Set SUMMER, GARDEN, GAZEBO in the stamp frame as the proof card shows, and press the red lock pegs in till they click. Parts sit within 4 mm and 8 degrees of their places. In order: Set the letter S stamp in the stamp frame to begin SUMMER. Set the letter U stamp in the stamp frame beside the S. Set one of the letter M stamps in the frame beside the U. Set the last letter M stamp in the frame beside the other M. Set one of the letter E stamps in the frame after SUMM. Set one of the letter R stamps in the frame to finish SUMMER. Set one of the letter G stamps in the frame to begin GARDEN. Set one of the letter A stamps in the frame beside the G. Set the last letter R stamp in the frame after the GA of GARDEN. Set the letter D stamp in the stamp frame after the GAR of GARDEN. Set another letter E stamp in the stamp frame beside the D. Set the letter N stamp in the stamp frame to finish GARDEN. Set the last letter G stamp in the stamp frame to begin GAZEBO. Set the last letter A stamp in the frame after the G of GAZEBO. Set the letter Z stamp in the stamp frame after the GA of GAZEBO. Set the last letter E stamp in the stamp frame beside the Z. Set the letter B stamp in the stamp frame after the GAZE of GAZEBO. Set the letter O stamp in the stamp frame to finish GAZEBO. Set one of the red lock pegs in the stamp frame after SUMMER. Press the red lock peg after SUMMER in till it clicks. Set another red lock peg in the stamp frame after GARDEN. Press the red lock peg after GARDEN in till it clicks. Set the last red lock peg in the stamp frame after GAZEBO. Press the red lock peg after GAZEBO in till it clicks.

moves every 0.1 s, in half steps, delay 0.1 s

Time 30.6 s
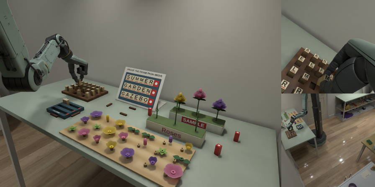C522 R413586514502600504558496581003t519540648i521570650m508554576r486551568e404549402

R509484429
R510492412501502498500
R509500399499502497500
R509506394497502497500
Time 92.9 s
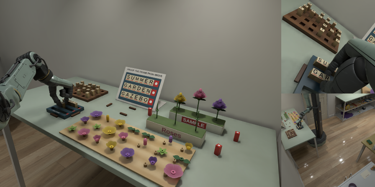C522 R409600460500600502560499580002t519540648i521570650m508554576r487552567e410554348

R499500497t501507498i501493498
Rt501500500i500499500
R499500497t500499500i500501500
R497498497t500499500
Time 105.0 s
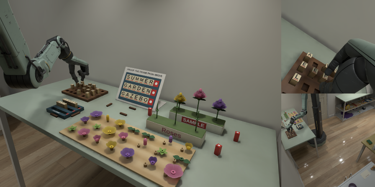C522 R412589522501600505559495580008t520537648i521576650m508552589r487549579e403547407

R499518526496498500500
R499512511
R499504502500500500500
hold
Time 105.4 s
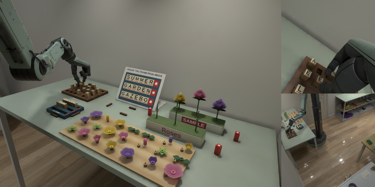C522 R412593529501600502558498581008t520537648i521576650m508552589r487549579e403544415

hold
R497508501
R496516505
R496522505
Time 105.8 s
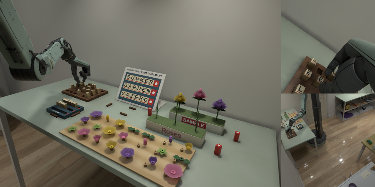C522 R412593529501600502558498581008t520537648i521576650m508552589r487549579e403543415

R495522502
R497518501
R500512500
R500506500
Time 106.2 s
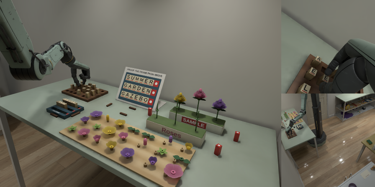C522 R411598529501600502558498581008t520537648i521576650m508552589r487549579e403543415

hold
hold
Ri500498500
Rt500503500i501495500
hold
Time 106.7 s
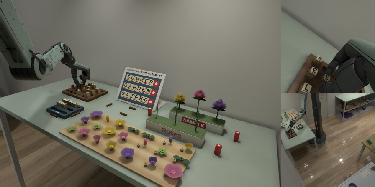C522 R411599529501600502558498581008t520537648i521575650m508552589r487549579e403543415

Rt500503500i501495500
Rt500499501i500499500
Rt500504499i500495498m500500499r500500499
Rt501510497i501490496m500500496r500500496
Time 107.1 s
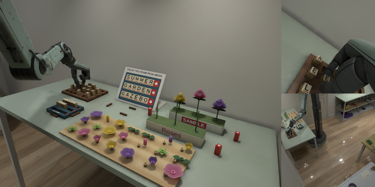C522 R411599529501600502558498581005t520538649i522571650m508552589r487549579e403543415

Rt501515495i502487495
Rt501513496i502488496m500500496r500500496
R500496500t501513496i502487496m500500496r500500497
R500490500m500500496r500500497
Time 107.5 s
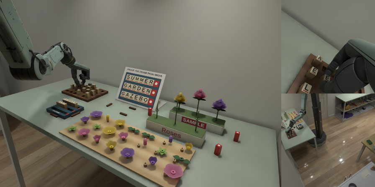C522 R411598529501600502558498581002t519540648i522570650m508553584r487549574e403543415

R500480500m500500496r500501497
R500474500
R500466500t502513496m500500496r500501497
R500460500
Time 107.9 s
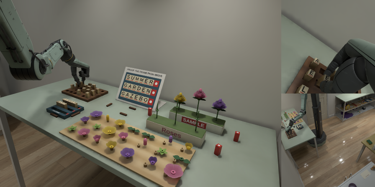C522 R411593529501600502558497581002t519540648i522570650m508553579r487550571e403543415

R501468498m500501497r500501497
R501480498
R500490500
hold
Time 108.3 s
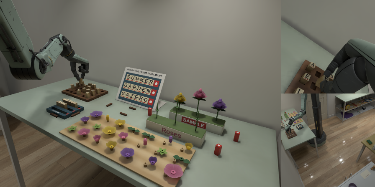C522 R411588529501600502558497581000t520547646i523562647m508554576r487551568e403543416

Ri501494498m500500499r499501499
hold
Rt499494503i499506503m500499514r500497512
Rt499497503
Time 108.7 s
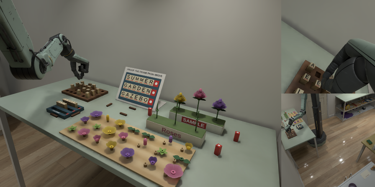C522 R411588529501600502558498581000t520546647i523563648m508553579r486550570e403543416

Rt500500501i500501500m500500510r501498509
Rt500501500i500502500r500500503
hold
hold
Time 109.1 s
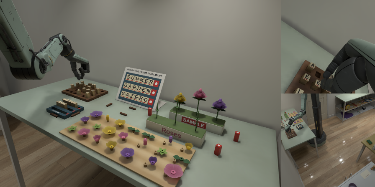C522 R411588529501600502558498581000t520545648i522567650m508553589r487548580e403543416

R503508497t499497501i499503501
R507516494t500494500i499505500
R505522494t500492500i499508500
R502522496
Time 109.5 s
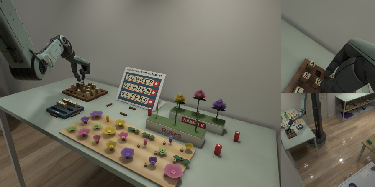C522 R412591529501600502558498581004t519540648i521573650m508553589r486548580e403543415

R501514498
hold
hold
hold
R497508503500498500500
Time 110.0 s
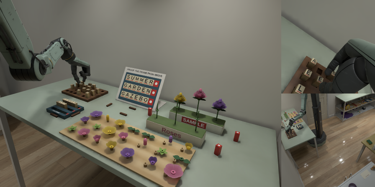C522 R412593528501600502558498581009t520536648i521576650m508553589r486548580e403544414

R495516506
R495522506
R496522505
R497518501
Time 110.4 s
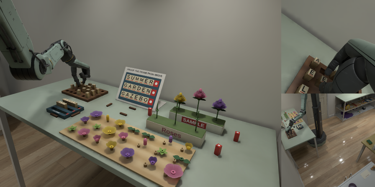C522 R411597530501600502558498582009t520536648i521576650m508553589r486548580e403543415

R498512499
hold
R501502498
hold
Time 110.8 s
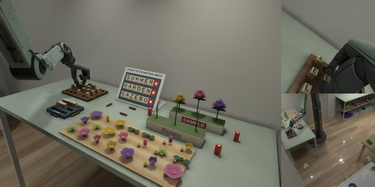C522 R411599530501600502558498582009t520536648i521576650m508553589r486548580e403543415

hold
Rt500501500i500498500
Rt500504500i500495500
hold
Rt500504500i501495500
Rt500499500i500499500
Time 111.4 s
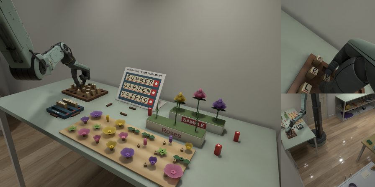C522 R411599529501600502558498582004t520539649i521573650m508553589r486548580e403543415

Rt500504498i501494498r500500499
Rt501510497i502489496m500500496r500500496
Rt501515496i502487496
Ri502488496m500500496r500500496
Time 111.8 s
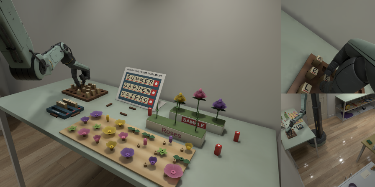C522 R411599529501600502558498582002t520540648i522570650m508553587r486548577e403543415

R500494500m500500496r500500497
R500488500t502513496i502487495m500500496r500500497
R500482500m500500496r500501497
R500476500m500500496r500501497
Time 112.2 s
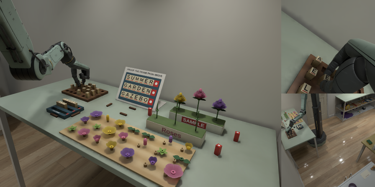C522 R411597529501600502558498582002t519541648i522570650m508553582r486548574e403543415

R500466500
R500460500i502487496m500500497r500501497
R500468500
R500478500m500501498r500501498
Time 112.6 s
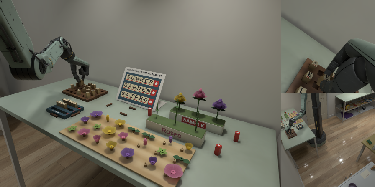C522 R411590530501600502558497582002t519541648i521571650m508553578r486550569e403543416

hold
Rm500501499r500502499
R500500500
hold
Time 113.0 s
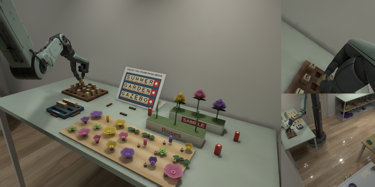C522 R411588530501600502558498582002t519541648i521571650m509554576r486552568e403543416

R500498496
R501488483504498500500
R503480464509498500500
R507480437507500499500
R510484412505500498500
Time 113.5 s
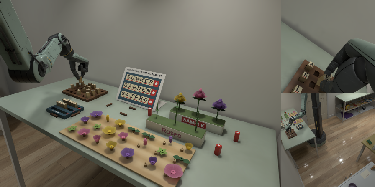C522 R411585526502600505557495582002t519541648i521571650m509554576r486552568e403545411

R512488393
R513494381499500497500
R514498374
R512502373496502498500
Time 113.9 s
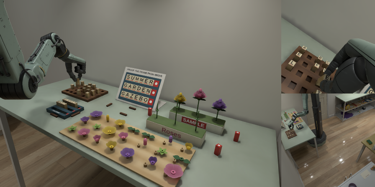C522 R414582500503600508557491582002t519541648i521571650m509554576r486552568e405554383

R512506373496502498500
R511508375495500497500
R508514383
R508520393494500499500
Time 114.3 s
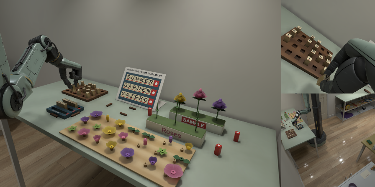C522 R416583476505600507557492582002t519541648i521571650m509554576r486552568e407556363

R505530414493500501500
R500538438494498504500
R497540463496498505500
R497536483496500505500
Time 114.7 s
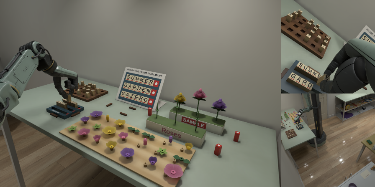C522 R417589457504600504557495582002t519541648i521571650m509554576r486552568e408553344

R497522497
R498508499
hold
hold
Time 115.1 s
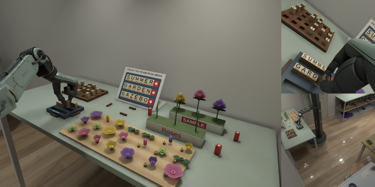C522 R417594455502600502557498582002t519541648i521571650m509554576r486552568e408553342

R499500502502502501500
R496504505502504501500
R493506506502506501500
R496508505502506501500
R499510502
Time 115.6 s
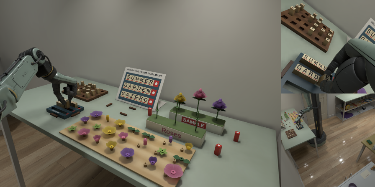C522 R416595455501600503559497581002t519541648i521571650m509554576r486552568e409553342

R500510500
R500510500
R500512500
R498512499
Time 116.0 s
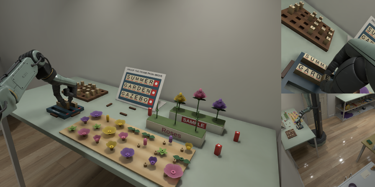C522 R416597456501600503560497580002t519541648i521571650m509554576r486552568e409553342

R498512499t503513496
R500510500
R500510500
hold
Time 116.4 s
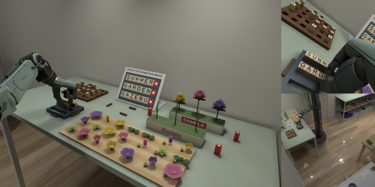C522 R415600456501600503560497580002t520541648i521571650m509554576r486552568e409553342

hold
R501502498t502509497i502491497
R499502497t500503499i500497499
R499500497t500499500i500501500
R499500497
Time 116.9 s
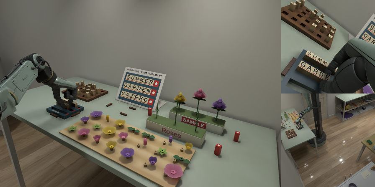C522 R415600455501600503560497580003t520541648i522571650m509554576r486552568e409552341

R499498497t500499500
R501496498t500499500i500501500
R500490500t500497500i499502500
R500482500t500498500
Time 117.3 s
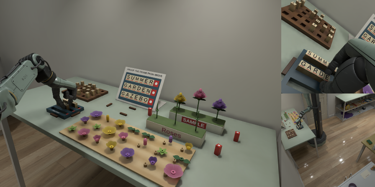C522 R415600455501600503560497580005t520539648i521573650m509554576r486552568e409552341

R500474500t500499500
R500470504i500501500m500501504r500498505
R502468519t500499501i500501500m500498508r500499506
R504468539i500501500m500496507r500499506
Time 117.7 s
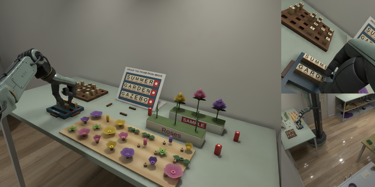C522 R415595455501600503560497580008t520537648i521575650m509554577r486551569e409553342

R506474562502500501500t500499500m499499507r500499506
R509480581m499502504r500498505
R511486595503500499500m500501504r500498504
R513492605m500500503
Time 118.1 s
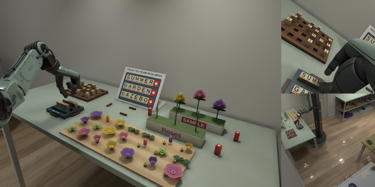C522 R417588471501600504560496580009t520536648i521576650m508553587r486549578e407556361

R512496607503500499500
R511498604r500500501
R512502594
R512504583501498498500
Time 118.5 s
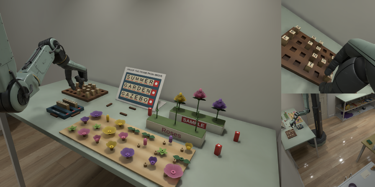C522 R419588491501600505560496580009t520536648i521576650m508552589r487548579e406555378

R510510569
R505514555500498500500
R505518537498498499500
R502518523496498498500
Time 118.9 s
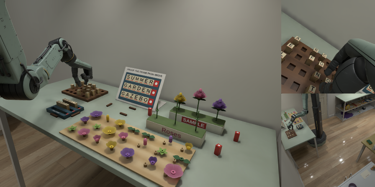C522 R421590507501600504559496581009t520536648i521576650m508552589r486548580e406552393

R502512510
R501504503
hold
hold
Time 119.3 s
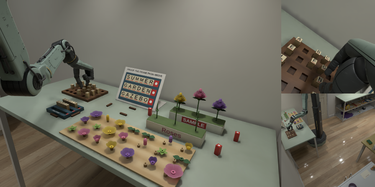C522 R422593510502600502558497581009t520536648i521576650m508552589r486548580e407551397

R497508503
R494516504
R494520504
R495522502
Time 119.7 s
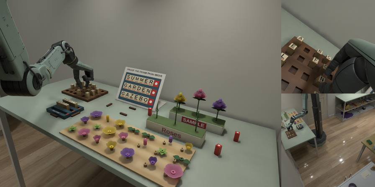C522 R421594511502600502558497581009t520536648i521576650m508552589r486548580e406551397

R497518501
R499512502
R500506500
hold
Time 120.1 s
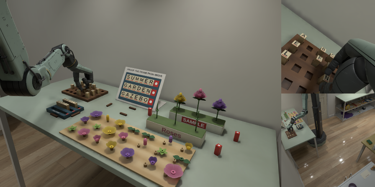C522 R420598511502600502558497581009t520536648i521576650m508552589r486548580e406551397

hold
R500500500i500498500
Rt500504500i501495500
Ri501495500
Rt500504500i501494500
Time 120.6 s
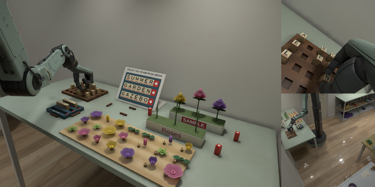C522 R420599511502600502558497581007t520537648i521574650m508552589r486548580e406551397

Rt500499500i500499500
Rt500504499i500494498m500500499r500500499
Rt501510497i501490496m500500496r500500496
Rt501515495i502487495
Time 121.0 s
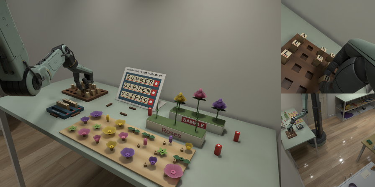C522 R420599511502600502558497581004t520538649i522571650m508553589r486548580e406551397

Rm500500496r500500496
R500496500i502487496m500500496r500500497
R500490500m500500496r500500497
R500482500t502513497m500500496r500501497
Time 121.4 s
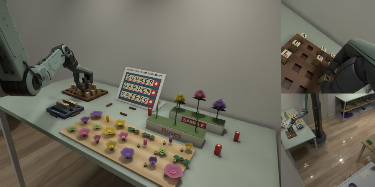C522 R420598511502600502558497581002t519540648i521570650m508553584r487548575e406551397

R501474498m500500496r500501497
R500466500
R500462500t502513496m500500497r500501497
R500468500
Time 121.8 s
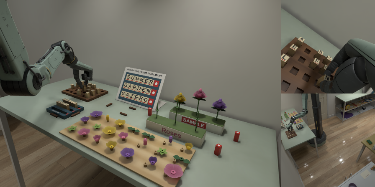C522 R420592511502600503558497581002t519540648i521570650m508553579r486549571e406551398

R500478500m500501498r500501498
R500488500
Rm500501499r500502499
hold
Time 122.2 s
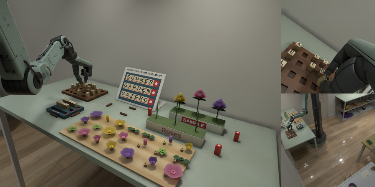C522 R420588511502600502558497581002t519540648i521570650m508554577r486550568e406550399

hold
R501488483504500502500
R500476462506498501500
R501476436505498498500
R502482415503500497500
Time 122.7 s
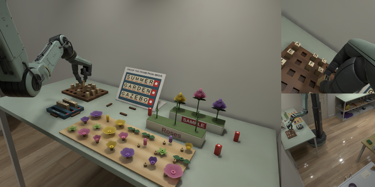C522 R421585507502600505558495582003t519540648i521570650m508554576r486552568e406552394

R504490396
R503496384501502498500
R502502377499502497500
R502506377496500498500
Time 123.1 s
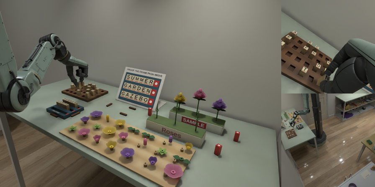C522 R421582486503600508558492581003t519540648i521570650m508554576r486552568e406555373

R500512385494498499500
R499522398
R497534421493500501500
R495540445494500504500
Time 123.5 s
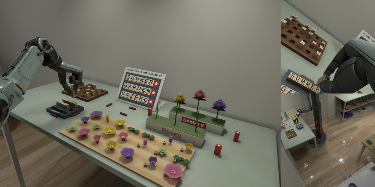C522 R421585461504600506557493582003t519540648i521570650m508554576r486552568e407554348

R495540467496498505500
R496534485
R495520496499500502500
R498506499
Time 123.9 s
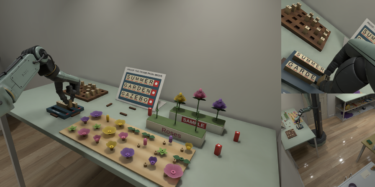C522 R420593452502600503557497582003t519540648i521570650m508554576r486552568e407552339

hold
hold
hold
R497502503499504502500
R493504506501508503500
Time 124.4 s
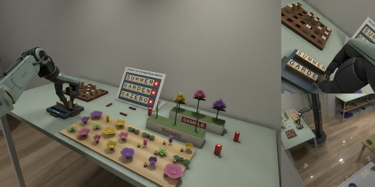C522 R420594452501600503557497582003t519540648i521570650m508554576r486552568e407552339

R493506506501508503500
R496508505
R499510502
R500512500
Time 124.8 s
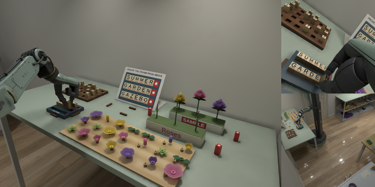C522 R419595453500600503561498579003t519540648i521570650m508554576r486552568e408552340

R500512500
R500512500
R500510500
R498510499
